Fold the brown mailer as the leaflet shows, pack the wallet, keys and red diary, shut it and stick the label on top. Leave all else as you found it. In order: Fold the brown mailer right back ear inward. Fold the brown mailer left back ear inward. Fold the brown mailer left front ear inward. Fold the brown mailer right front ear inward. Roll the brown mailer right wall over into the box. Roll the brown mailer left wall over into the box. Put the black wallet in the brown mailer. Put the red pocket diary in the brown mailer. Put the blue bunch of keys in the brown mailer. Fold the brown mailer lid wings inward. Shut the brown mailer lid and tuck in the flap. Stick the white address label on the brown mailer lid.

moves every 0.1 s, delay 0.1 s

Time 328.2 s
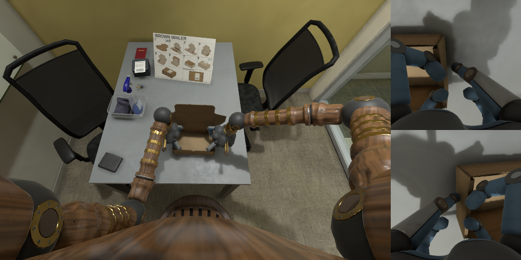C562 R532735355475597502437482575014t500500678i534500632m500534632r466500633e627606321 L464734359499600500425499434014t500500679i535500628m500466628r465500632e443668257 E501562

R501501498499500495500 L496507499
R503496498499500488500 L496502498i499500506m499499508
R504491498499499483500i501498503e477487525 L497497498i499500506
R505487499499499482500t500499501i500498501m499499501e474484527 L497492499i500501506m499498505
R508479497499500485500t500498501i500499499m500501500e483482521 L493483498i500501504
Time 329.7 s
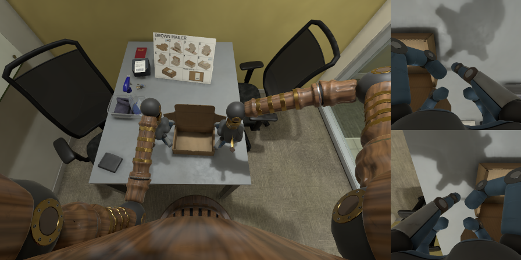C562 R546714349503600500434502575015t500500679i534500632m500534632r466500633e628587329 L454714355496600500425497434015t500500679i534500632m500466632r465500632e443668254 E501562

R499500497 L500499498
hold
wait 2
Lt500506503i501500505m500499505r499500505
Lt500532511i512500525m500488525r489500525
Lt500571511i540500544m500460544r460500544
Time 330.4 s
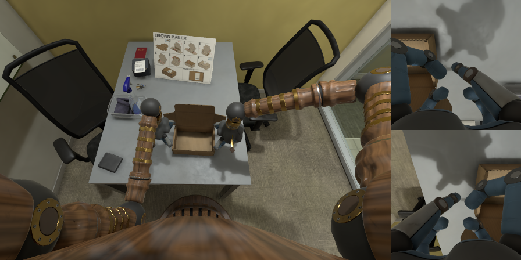C562 R546714349503600500434502575015t500500679i534500632m500534632r466500633e628587329 L455714355496600500425497434016t500501680i534500634m500466634r465500633e443668255 E501562

Lt500584501i559500539m500441539r441500539
Lt500574488i556500519m500444519r444500519
Lt500542488
Li519500498m500482498r482500498
hold
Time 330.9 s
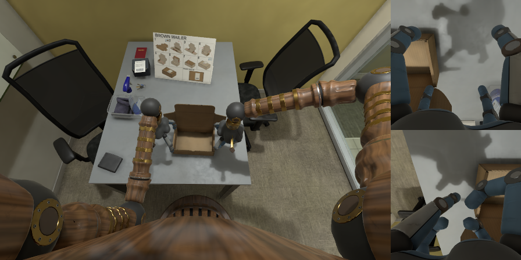C562 R546714349503600500434502575015t500500679i534500632m500534632r466500633e628587329 L455714355496600500425497434186t500605681i601500680m500399680r399500680e443668255 E501562

Li505500499m500495499
Lt500494500i497500500m500504500r505500500
Lt500489502i481500505m500513503r519500505
Lt500489502i481500505m500513503r519500505
Lt500489502i481500504m500513502r519500503
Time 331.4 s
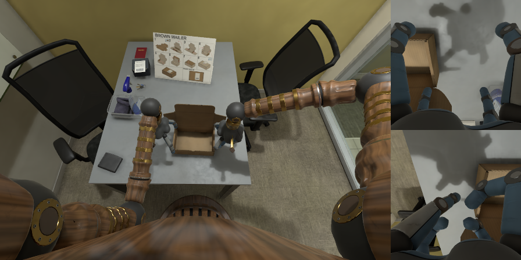C562 R546714349503600500434502575015t500500679i534500632m500534632r466500633e628587329 L455714355496600500425497434187t500603680i603500680m500397680r399500680e443668255 E501562

Lt500492501i481500503m500510501r519500503
Lt500492501i481500502m500508501r519500502
Lt500492500i481500501m500508500r519500501
Lt500492500i481500500r519500500
Lt500492499i481500499m500505499r518500499
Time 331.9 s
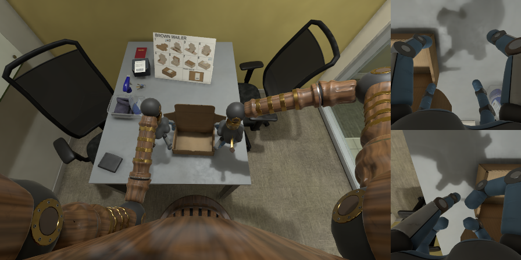C562 R546714349503600500434502575015t500500679i534500632m500534632r466500633e628587329 L455714355496600500425497434156t500588682i572500685m500413682r429500685e443668255 E501562

Lt500491498i481500498m500505499r516500499
Lt500490498i481500497m500505499r515500499
Lt500492498i482500496m500506499r514500499
Lt500496499i482500495m500505498r514500498
Li482500494m500505498r514500498
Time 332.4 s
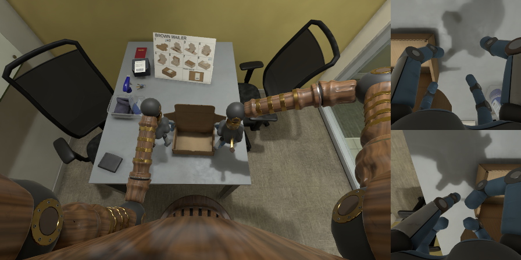C562 R546714349503600500434502575015t500500679i534500632m500534632r466500633e628587329 L455714355496600500425497434132t500574680i543500682m500422681r454500684e443668255 E501562

Li483500493m500504499r514500497
Li483500492r513500497
L499500499i484500491r511500497
Li485500491
Li485500490
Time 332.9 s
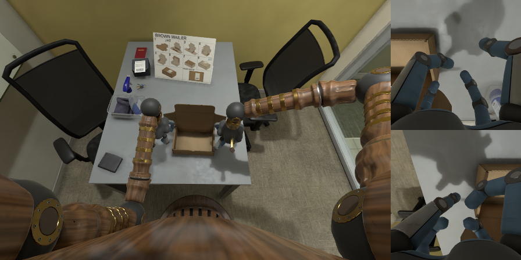C562 R546714349503600500434502575015t500500679i534500632m500534632r466500633e628587329 L454714355496600500425497434125t500572679i517500671m500428679r474500680e443668255 E501562

Li486500489
Li487500489
L495486502503500499500i487500488
L489465507507501499500i488500488
L484455511512501498500i489500487
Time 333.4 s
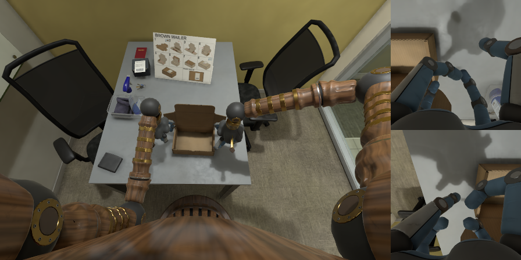C562 R546714349503600500434502575015t500500679i534500632m500534632r466500633e628587329 L453710356497600503425500434125t500572679i493500653m500428679r477500679e443668254 E501562

L479457513516500498500i490500487
L477458513517500498500i491500486
L478455512517500499500i491500486
L479452510516500499500i492500486
L481451509515501499500i494500486
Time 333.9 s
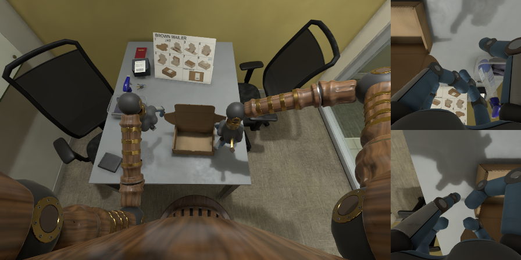C562 R546714349503600500434502575015t500500679i534500632m500534632r466500633e628587329 L444688364500596529425519437125t500572679i479500634m500428679r477500679e443668251 E501562

L482450507515501500500i497500489
L483449505514500500500i499500492
L488462503510500500500i500500493
L495483501505500500500i500500494
hold
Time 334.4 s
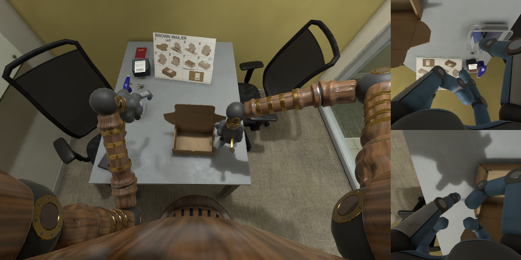C562 R546714349503600500434502575015t500500679i534500632m500534632r466500633e628587329 L435662369502586552424535445125t500572679i474500617m500428679r477500679e442668252 E501562

hold
hold
B504503500
B508506500
B508506500
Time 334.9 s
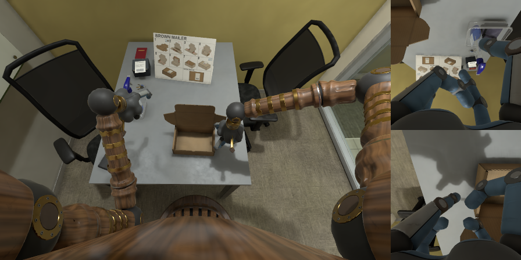C562 R545714350503600500434502575015t500500679i534500632m500534632r466500633e628587330 L435661369502585553424536445125t500572679i474500614m500428679r477500679e441668252 E501562

hold
hold
hold
hold
hold
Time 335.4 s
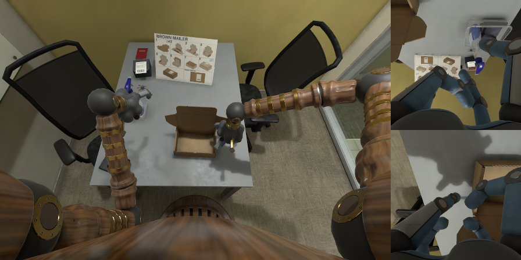C562 R546714349503600500434502575015t500500679i534500632m500534632r466500633e628587329 L435661369502585553424536445125t500572679i474500614m500428679r477500679e442668252 E501562

hold
hold
hold
hold
hold
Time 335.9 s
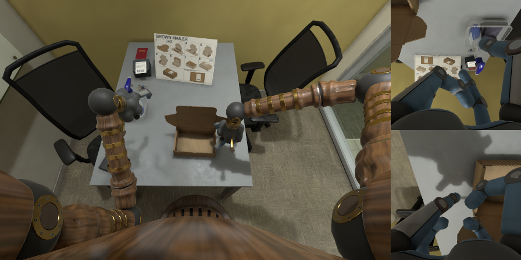C562 R546714349503600500434503575015t500500679i534500632m500534632r466500633e628587329 L435662369502585553424536445125t500572679i474500614m500428679r477500679e442668252 E501562

L485513493497497500500
L470527489493493500500
L464533486491492500500
L464532484491492500500
L465531482491492499500
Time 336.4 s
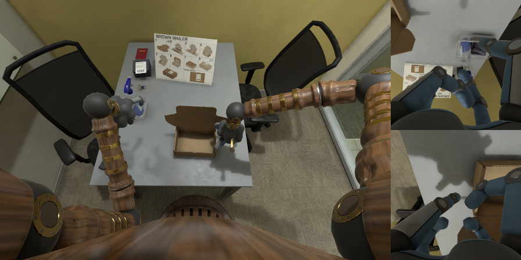C562 R546714349503600500434502575015t500500679i534500632m500534632r466500633e628587329 L423673364497590544430530435125t500572679i474500614m500428679r477500679e442668249 E501562

L466530481492492499500
L467530479491492499500
L467530478491492499500
L468530476491491499500
L469530475491491498500
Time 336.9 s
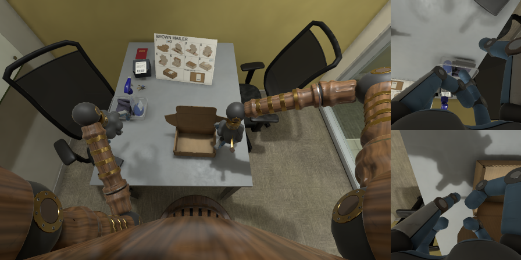C562 R546714349503600500434502575015t500500679i534500632m500534632r466500633e628587329 L404690353494596528441519421125t500572679i474500614m500428679r477500679e442668247 E501562

L470529473491491498500
L471528472491492498500
L472528471491492497500
L473528469491491497500
L475528467491491497500
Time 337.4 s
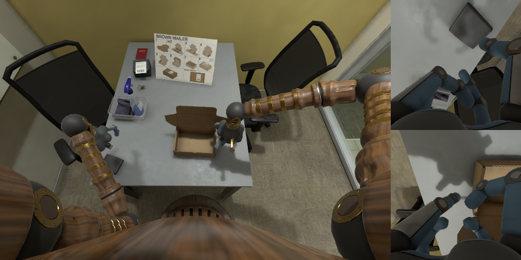C562 R546714349503600500434502575015t500500679i534500632m500534632r466500633e628587329 L388707338497599510456508411125t500572679i474500614m500428679r477500679e442668245 E501562

L477525468491492496500
L486515480494495498500
L496504493498498500500
hold
hold
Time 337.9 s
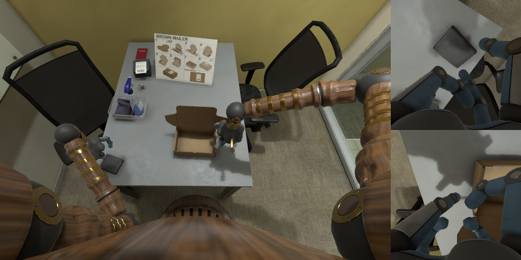C562 R546714349504600500434503575015t500500679i534500632m500534632r466500633e628587329 L381715327500600500465500406125t500572679i474500614m500428679r477500679e441668246 E501562

L500499500
hold
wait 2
L500499500
hold
hold
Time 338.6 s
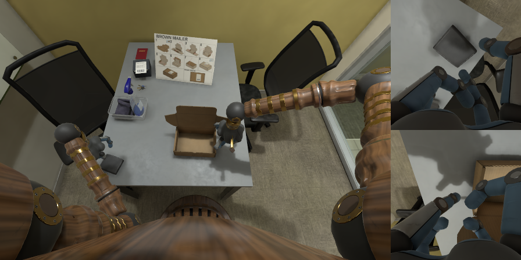C562 R546714349503600500434503575015t500500679i534500632m500534632r466500633e628587329 L381715328500600500465500406125t500572679i474500614m500428679r477500679e441668246 E501562

hold
Lr511500497
Lr517500491
Lr516500491
Lr516500490
Lr515500489
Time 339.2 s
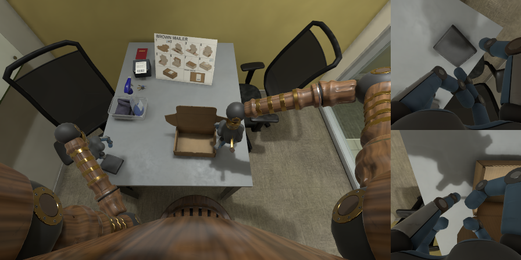C562 R546714349503600500434502575015t500500679i534500632m500534632r466500633e628587329 L381715328500600500465500406125t500572679i474500614m500428679r494500671e441668246 E501562

Lr514500489
Lr514500488
Lr510500490
hold
hold
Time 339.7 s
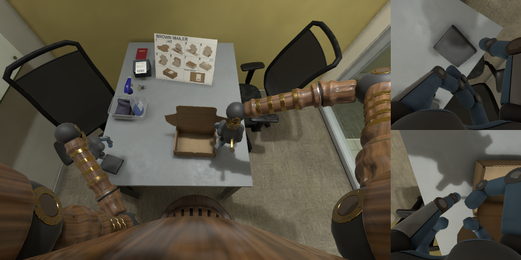C562 R546714349503600500434502575015t500500679i534500632m500534632r466500633e628587329 L381715328500600500465500406125t500572679i474500613m500428679r513500655e441668246 E501562

Lr503500497
hold
L500500498
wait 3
L501514499
L501528500
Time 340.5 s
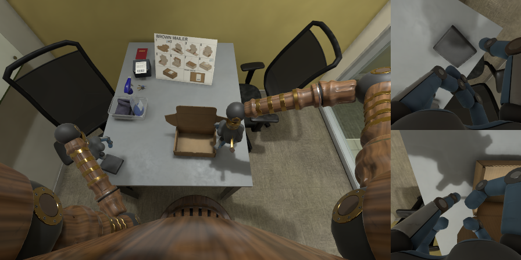C562 R546714349503600500434502575015t500500679i534500632m500534632r466500633e628587329 L381716328500600500465500406125t500572679i474500613m500428679r514500654e441668246 E501562

L501533500500499500500
L501532499
L502529499
L501524499
L501518499
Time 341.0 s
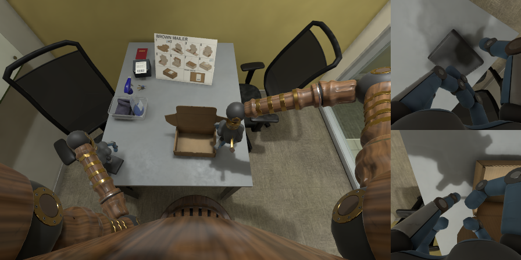C562 R546714349503600500434502575015t500500679i534500632m500534632r466500633e628587329 L382733328500600499466500406125t500572679i474500613m500428679r514500654e442668244 E501562

L500513499
L500511499
L500509499
L500505499
hold
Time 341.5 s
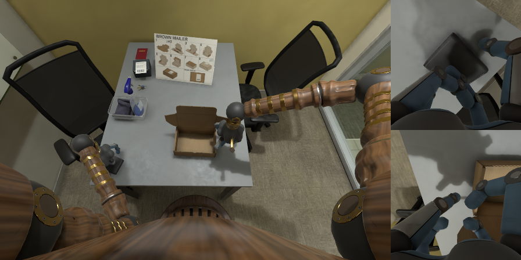C562 R546714349503600500434502575015t500500679i534500632m500534632r466500633e628587329 L382740328500600500466500406125t500572679i474500613m500428679r514500654e443668243 E501562

hold
Lt500488500m500509500
L500500499t500495503m500504502
Lt500495503m500504502
Lt500494502m500504502
Lt500490501
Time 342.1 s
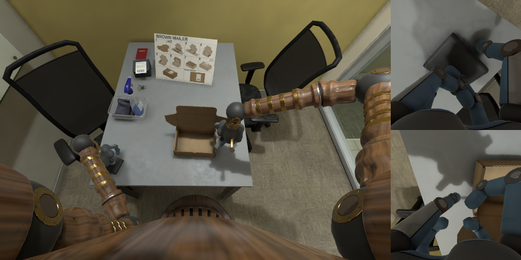C562 R546714349503600500434502575015t500500679i534500632m500534632r466500633e628587329 L382740328500600500466500406113t500566682i474500613m500433681r514500654e443668243 E501562

Lt500489500m501504502
Lt500489499m501504501
Lt500488499m501504501
Lt500489499m501506501
Lt500490499
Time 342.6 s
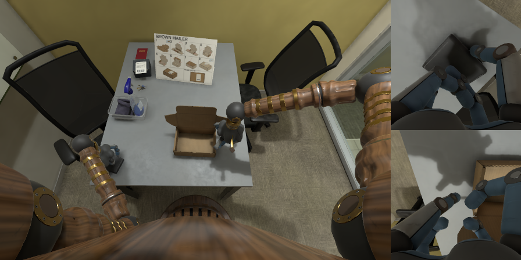C562 R546714349503600500434502575015t500500679i534500632m500534632r466500633e628587329 L382740328500600501466501406094t500550682i474500613m500436682r514500654e443668243 E501562

Lt500490498m501505500
Lt500489498
L500501499
L500495499t500493498m501506500
L500489499499500500500m501507500
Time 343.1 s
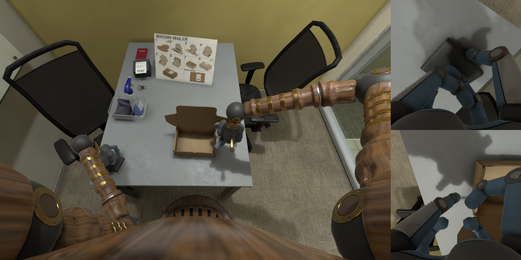C562 R546714349503600500434502575015t500500679i534500632m500534632r466500633e628587329 L381740328500600501466501406086t500541682i474500613m500435683r514500654e443668243 E501562

L500481500m500509499
L500475499m499510499
L500471499t500495499
L500469499
L499468499
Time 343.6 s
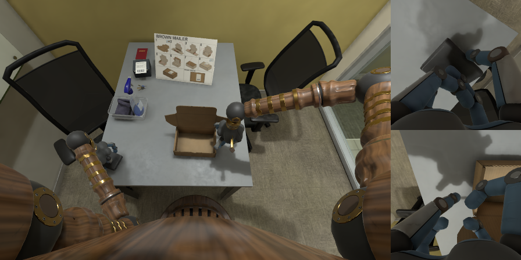C562 R546714349503600500434503575015t500500679i534500632m500534632r466500633e628587329 L382729328500600500466500406086t500540681i474500613m500434683r514500654e443668243 E501562

L499470499
L500482500
L500494500
hold
hold
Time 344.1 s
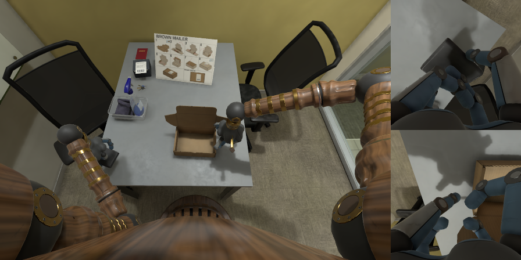C562 R546714349503600500434503575015t500500679i534500632m500534632r466500633e628587329 L382718328500600500466500406086t500541682i474500613m500434683r514500654e441668245 E501562

R506481504504500501500 L517497510501492499500
R512463510508500501500 L535494522502484499500
R520458512511500501500e526470487 L542492526502482499500
R525462511513500502500e529471481 L542492524502481499500
R527465512514500502500 L543492522502481499500
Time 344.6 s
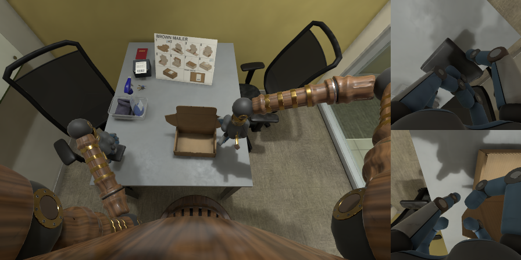C562 R551702353502599510434494575015t500500679i534500632m500534632r466500633e636578325 L393716335501600502484502401086t500541682i474500613m500435683r514500654e442668245 E501562

R528465512515499501500 L543492520502482498500
R525463510515499500500 L543493518502482498500
R522460508514500500500 L542493516502482498500
R520458507513500500500e521475475 L542493513503482498500
R520457506512500499500 L543492511503481498500
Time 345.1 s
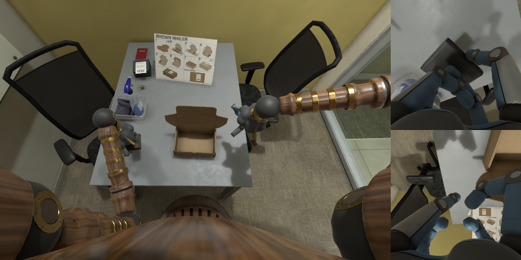C562 R564682360500593536434474570015t500500679i534500632m500534632r466500633e652566310 L417712346501600505519505402086t500541682i474500613m500435683r514500654e443668246 E501562

R519457504512500499500 L544493508502481497500
R517460503511500499500 L543493506502482497500
R510475501507500499500 L543492504502482498500
R502491500 L542492502501482498500
L542493500501482497500e506499500
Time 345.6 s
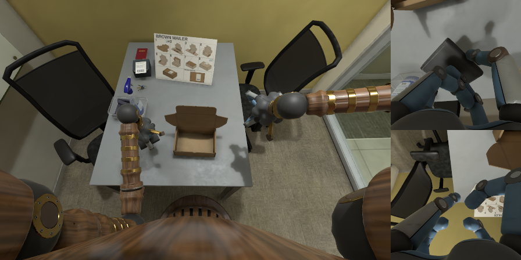C562 R574661363501585552433462564015t500500679i534500632m500534632r466500633e660554297 L441708351501600510552508415086t500541682i474500613m500435683r514500654e445668245 E501562

L541493498501481497500
R499499499 L541493495501481497500
L541492492502482497500
L540492489502482497500
L539492487501482497500
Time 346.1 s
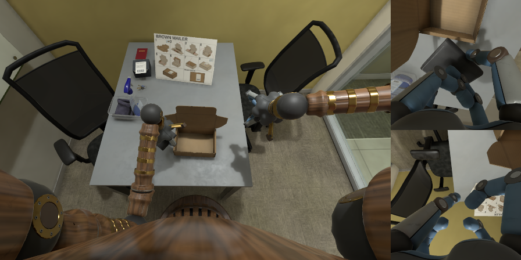C562 R574661363502585553433462564015t500500679i534500632m500534632r466500633e660554297 L465704349502599512579506439086t500541682i474500613m500435683r514500654e447668243 E501562

L539493485500482497500
L538493484500482497500
L536493482500481498500
L535493479500481498500
L534493476501482497500
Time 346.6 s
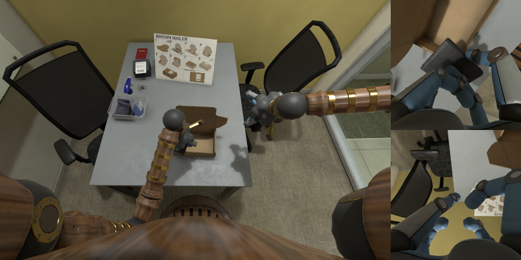C562 R573661363502585553433462564015t500500679i534500632m500534632r466500633e660555297 L486700341501599513595503470086t500541682i474500613m500435683r514500654e449668242 E501562

L532493477501483497500
L519495485500489498500
L506498495
hold
hold
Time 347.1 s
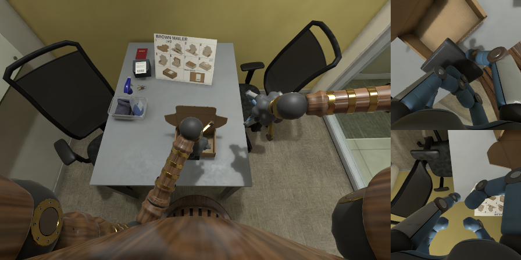C562 R573661364502585553433462564015t500500679i534500632m500534632r466500633e660555297 L499698333501599514600500494086t500541682i474500613m500435683r514500654e449668240 E501562

hold
hold
hold
L498499498
hold
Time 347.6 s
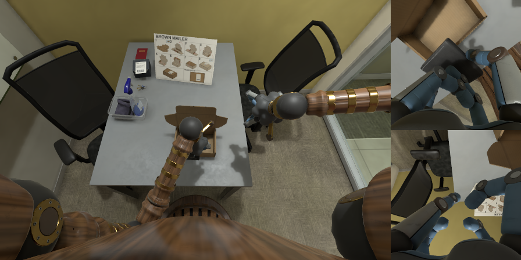C562 R573661364502585553433462564015t500500679i534500632m500534632r466500633e660555297 L499698333501599514600500493086t500541682i474500613m500435683r514500654e450668239 E501562

hold
hold
L499510513
L500520527
L500524533
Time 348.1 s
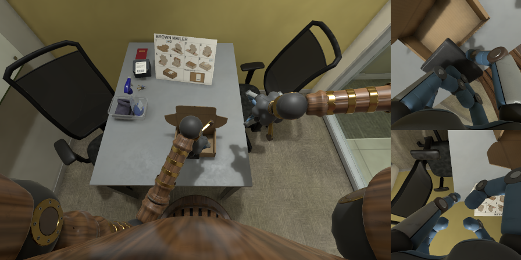C562 R573661364502585553433462564015t500500679i534500632m500534632r466500633e660555298 L499701337501599514600500493086t500541682i474500613m500435683r514500654e449668241 E501562

L500524533
L500525530
L500525526
L500525519
L499525511
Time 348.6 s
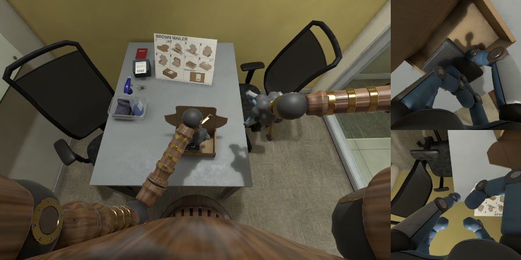C562 R573661363502585553433462564015t500500679i534500632m500534632r466500633e660555297 L500715353500599513600500493086t500541682i474500613m500435683r514500654e446668255 E501562

L499526505
L500526503
L500525503
L499524503
L499521501
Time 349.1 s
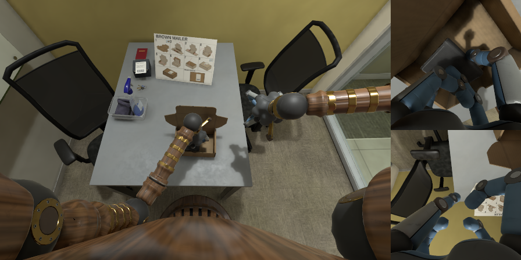C562 R573661363502585553433462564015t500500679i534500632m500534632r466500633e660554297 L500730356501599514600500493086t500541682i474500613m500435683r514500654e446668257 E501562

L499517500
L499513499
L500509499
L500505499
hold
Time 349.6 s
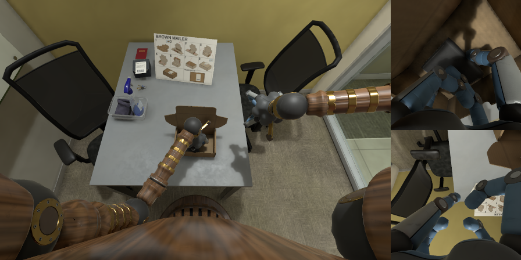C562 R573661363502585553433462564015t500500679i534500632m500534632r466500633e660555297 L500738357501599514600500493086t500541682i474500613m500435683r514500654e446668257 E501562

hold
hold
Lt500505498m500490500
hold
Lt500505498m500490500
Lt500507499m500496498
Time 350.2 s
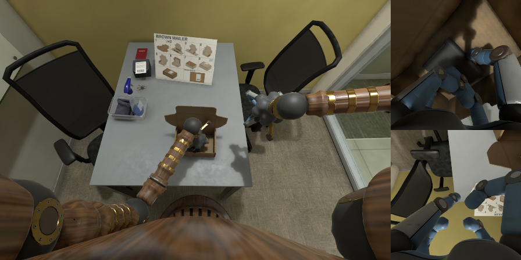C562 R573661363502585553433462564015t500500679i534500632m500534632r466500633e660555297 L500738357501599514600500493096t500544680i474500613m500428684r514500654e446668257 E501562

Lt500508499m500496498
Lm500496498
Lm500497498
hold
Lt500499500m500500499
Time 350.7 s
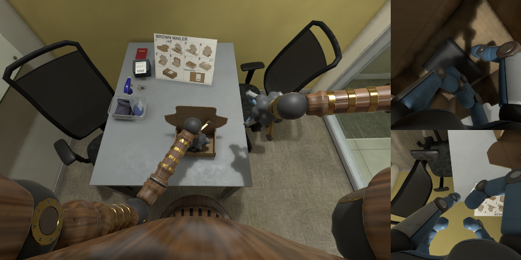C562 R573661363502585553433462564015t500500679i534500632m500534632r466500633e660555297 L500738357501599514600500493112t500553679i474500613m500422681r514500654e446668257 E501562

Lm500502499
hold
Lm500502499
L499497499m500502499
L499482497
L499466496
L498459495
L498459494
